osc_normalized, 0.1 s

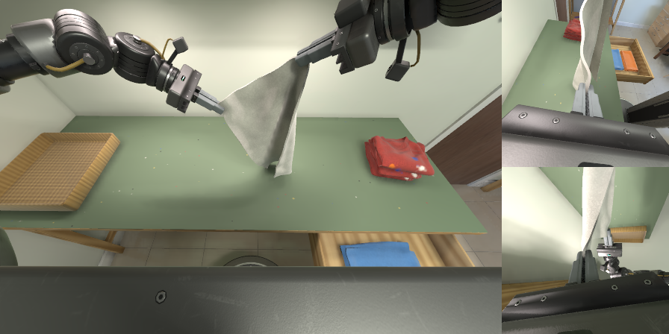R 489 -103 1241, 50 64 -58, -87 34 -36, 3. L 523 86 1103, -4 -82 -56, -99 10 -8, 3. Base. Head 0 54. Camera 123 0 1383, 58 0 -81, 0 -100 0

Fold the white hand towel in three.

[-0.024, -0.014, -0.009, 0.002, 0.010, 0.057, 1.00, -0.049, 0.028, 0.044, 0.050, -0.033, 0.023, 1.00, 0.000, 0.000, 0.000, 0.000, 0.000]
